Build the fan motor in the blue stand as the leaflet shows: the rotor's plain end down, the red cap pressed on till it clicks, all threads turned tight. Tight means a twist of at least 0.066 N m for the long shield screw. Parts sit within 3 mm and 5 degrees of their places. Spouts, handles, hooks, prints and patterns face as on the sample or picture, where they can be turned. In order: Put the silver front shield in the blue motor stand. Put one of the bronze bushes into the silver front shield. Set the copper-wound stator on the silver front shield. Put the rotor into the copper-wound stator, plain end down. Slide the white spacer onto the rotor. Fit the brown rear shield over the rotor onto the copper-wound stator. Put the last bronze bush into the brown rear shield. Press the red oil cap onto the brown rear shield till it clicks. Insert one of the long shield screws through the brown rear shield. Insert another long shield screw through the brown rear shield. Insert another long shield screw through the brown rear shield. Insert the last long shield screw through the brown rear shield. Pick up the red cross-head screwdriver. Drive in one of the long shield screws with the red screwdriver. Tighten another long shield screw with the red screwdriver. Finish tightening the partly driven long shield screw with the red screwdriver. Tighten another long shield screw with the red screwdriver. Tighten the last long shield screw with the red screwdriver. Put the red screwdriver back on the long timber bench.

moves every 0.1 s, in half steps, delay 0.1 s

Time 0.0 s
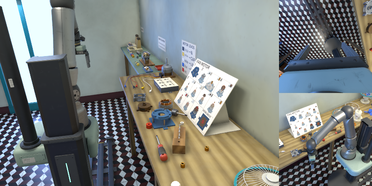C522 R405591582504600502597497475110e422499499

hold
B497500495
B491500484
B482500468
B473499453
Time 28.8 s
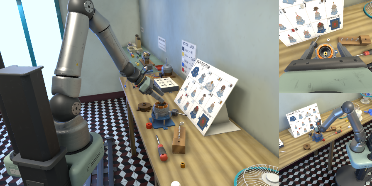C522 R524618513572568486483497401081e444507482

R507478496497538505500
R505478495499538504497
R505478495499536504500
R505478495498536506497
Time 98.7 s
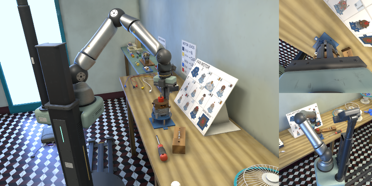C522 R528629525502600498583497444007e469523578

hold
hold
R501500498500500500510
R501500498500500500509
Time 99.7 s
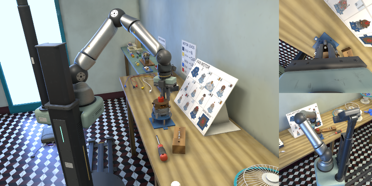C522 R528629525502600499583497444016e468523578

R502436494500494500500
R502428484500488500500
R502424476500484500500
R504428468499480502500
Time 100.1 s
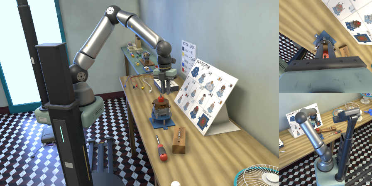C522 R528614523503600499586497449016e462517575

R507458460499474502500
R508492455500468500500
R508520448502466501500
R508534446499464502500
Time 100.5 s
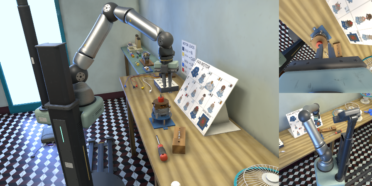C522 R529607514502600499595497469016e465516567

R508540446499464502500
R508538446500464500500
R509538444500464500500e535524462
R508540446500464500500
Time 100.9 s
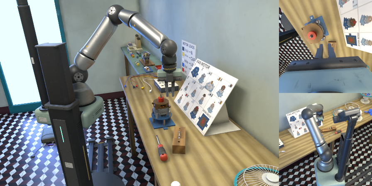C522 R531616501501600500600499496016e473520558

R510540447500462500500
R509538444500462500500
R508538446500464500500
R508538446500464500500
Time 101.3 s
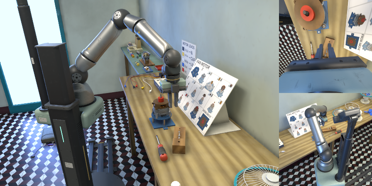C522 R533625490501600500597499524016e479526548

R506540446500464500500
R508538446500464500500
R507534452500466500500
R507530458498472499500
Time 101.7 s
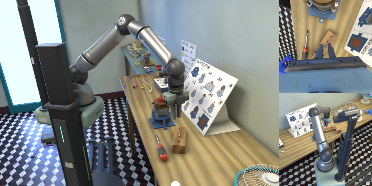C522 R535633478500600501587499550016e484532537

R504522470498480499500
R503514480500488500500
R503508488500494500500
hold
